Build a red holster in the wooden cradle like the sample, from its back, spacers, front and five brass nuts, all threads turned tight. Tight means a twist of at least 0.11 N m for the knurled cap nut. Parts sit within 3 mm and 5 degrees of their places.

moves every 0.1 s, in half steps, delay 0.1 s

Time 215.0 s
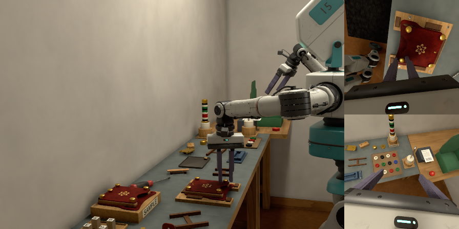C510 R636558750457582538566500575128e718552745 L544620571500600500400500496027e586541509

hold
hold
L500500500500502500480
L500500500500510500500
L500500500500546500500
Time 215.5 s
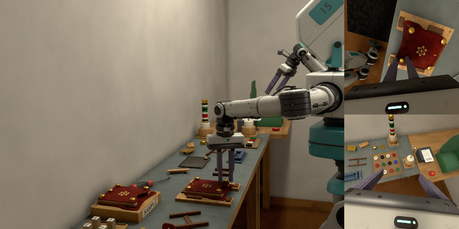C510 R636558750457582538566500575128e718552745 L544620570500600500400500492027e586541509

L500500500500584500500
L500500500500600500500
L500500500500602500500
L500500500500604500500
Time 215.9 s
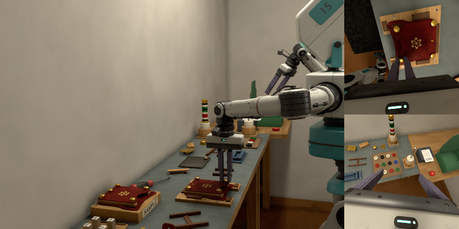C510 R636558750457582538566500575128e718552745 L544620570500600500411500545016e586541509

L500500500500604500500
L500500500499602501500
L500500500499602501500
L500500500500604500500
